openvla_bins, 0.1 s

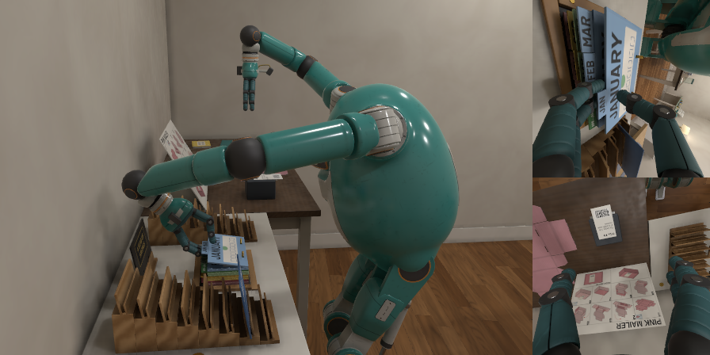R -59 -266 1650, -1 96 28, -2 28 -96, 126, tips 0 -75 146, 12 74 147, -12 74 147. L -141 161 1173, 73 61 30, 67 -73 -12, 16, tips 0 2 142, 12 -31 150, -12 -31 150. Base. Camera 576, 1 -96 -28

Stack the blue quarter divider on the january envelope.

128 128 128 128 128 128 255 128 128 128 128 128 128 128 128 128 122 126 126 127 126 135 32 128 128 128 128 128 128 128 128 128 128 128 128
